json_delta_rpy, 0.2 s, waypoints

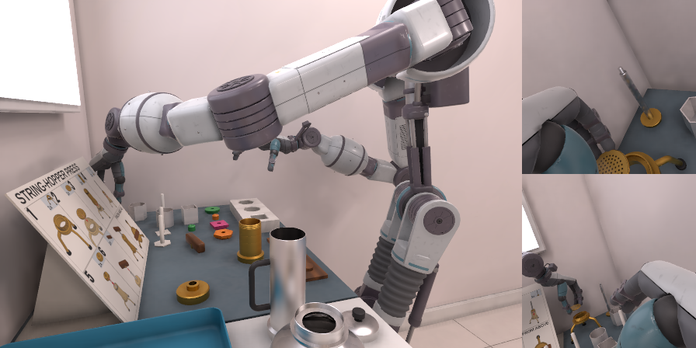R 473 -79 1030, 38 76 -52, 92 -25 30, 119, tips 21 -14 152, 30 130 154, 6 130 155. L 879 170 944, 0 0 -100, -97 23 0, 47, tips 21 -24 153, 29 -92 155, 6 -91 154. Base. Camera 261 1010 1192, 16 -97 -19, -99 -17 -1

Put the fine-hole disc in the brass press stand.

{"right": {"position": {"x": -0.3, "y": 0.1, "z": 0.3}, "rotation": {"roll": 0.2, "pitch": 0.2, "yaw": -0.4}, "thumb": {"thumb_x": 0.0, "thumb_y": 0.1, "thumb_z": 0.0}, "index": {"index_x": 0.0, "index_y": -0.1, "index_z": 0.0}, "middle": {"middle_x": -0.1, "middle_y": -0.1, "middle_z": 0.0}}, "left": {"position": {"x": -2.9, "y": -9.9, "z": -22.8}, "rotation": {"roll": -0.2, "pitch": 0.3, "yaw": 0.0}, "grip": 0.27, "thumb": {"thumb_x": 0.9, "thumb_y": -9.4, "thumb_z": -1.0}, "index": {"index_x": 0.5, "index_y": 6.3, "index_z": -0.8}, "middle": {"middle_x": 0.1, "middle_y": 2.5, "middle_z": -0.6}}, "base": {"forward": -0.3, "left": -0.1, "turn_left": 0.0}}
